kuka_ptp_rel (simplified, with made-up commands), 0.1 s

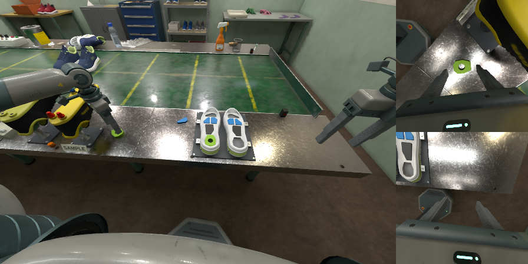R joints -44 110 58 125 -72 92 -129, 440 -392 207, 0 0 -100, 0 -100 0, 88. L joints 97 75 -101 108 -90 85 2, 515 491 61, 0 0 -100, 52 86 0, 89. Torso joints 708. Base. Head 8 49. Camera 131 11 543, 64 9 -76, 14 -99 0

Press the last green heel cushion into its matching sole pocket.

L: PTP_REL {A1 -0.86, A2 -0.09, A3 -0.27, A4 -0.10, A5 -0.53, A6 -0.99, A7 0.04}
